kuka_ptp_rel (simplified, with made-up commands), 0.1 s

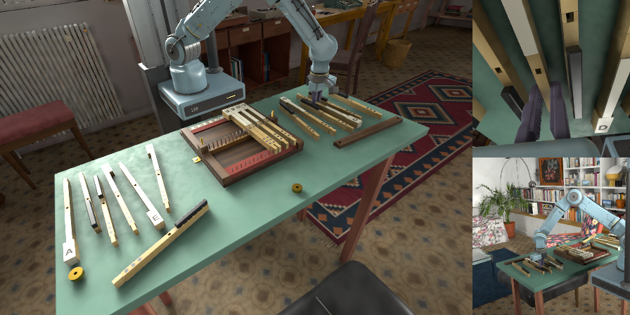R joints -23 50 22 96 -38 46 -133, 494 330 25, -1 0 -100, -1 -100 0, 11. Torso joints 519. Base. Camera 1089 -361 479, -68 37 -63, 53 85 -8

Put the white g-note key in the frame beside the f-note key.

PTP_REL {A1 0.56, A2 -1.50, A3 0.03, A4 0.27, A5 0.81, A6 1.18, A7 0.80}
GRIP(0.0)
